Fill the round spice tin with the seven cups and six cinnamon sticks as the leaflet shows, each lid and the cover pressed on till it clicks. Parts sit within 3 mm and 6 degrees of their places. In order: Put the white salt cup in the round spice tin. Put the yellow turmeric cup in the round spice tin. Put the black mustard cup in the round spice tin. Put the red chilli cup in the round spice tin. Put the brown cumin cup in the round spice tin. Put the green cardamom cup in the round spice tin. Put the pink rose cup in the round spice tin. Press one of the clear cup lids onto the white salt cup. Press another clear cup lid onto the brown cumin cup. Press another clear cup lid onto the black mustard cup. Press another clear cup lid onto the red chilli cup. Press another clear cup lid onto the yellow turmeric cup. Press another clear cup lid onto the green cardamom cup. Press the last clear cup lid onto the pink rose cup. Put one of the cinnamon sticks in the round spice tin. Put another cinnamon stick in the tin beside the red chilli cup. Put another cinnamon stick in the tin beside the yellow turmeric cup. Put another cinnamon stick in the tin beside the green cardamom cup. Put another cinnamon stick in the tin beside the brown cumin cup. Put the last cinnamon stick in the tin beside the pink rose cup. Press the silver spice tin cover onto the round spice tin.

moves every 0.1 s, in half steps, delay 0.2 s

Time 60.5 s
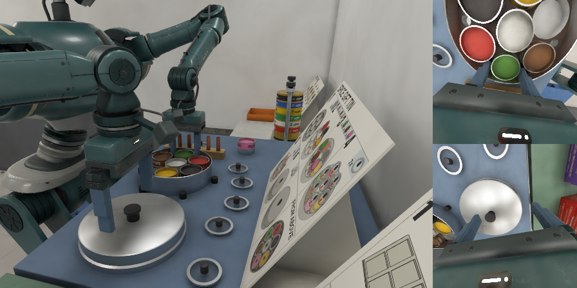C521 R466568348500600500473500404110e405514305 L480583438500600500403500526060e499491502

L559466511500472500500e488486537
L583478516500468500512e490496537
L596488519500468500500e494508534
L600496524500468500500e499514528
L601500528500468500500e499514524
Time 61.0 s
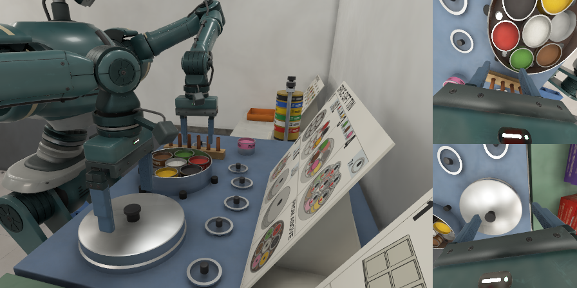C521 R466568348500600500473500404110e405514305 L492574441500600500400500507066e497488509

L599500536500466498500
L589500545500466498500
L572500555500468498500
L551500562500468500500
L531502566500468500500e486522553
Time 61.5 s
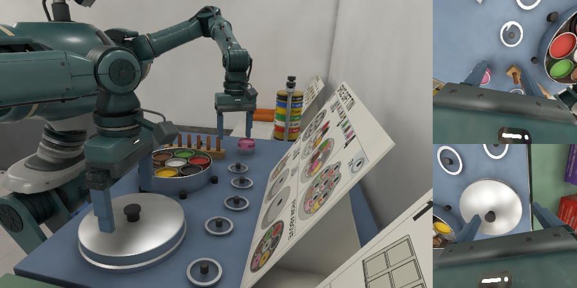C521 R466568348500600500473500404110e405514305 L520574451500600500404500474072e496493519

L514508568500468498500
L504516555500470498500
L500520532500476500500
L501518512500484500500
L502510504
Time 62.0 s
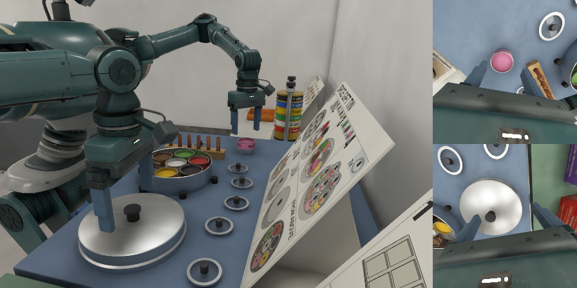C521 R466568348500600500473500404110e405514305 L526576468500600500415500447072e492498531

hold
hold
hold
L500508498
L500518498e506516497
L500524498e508528499
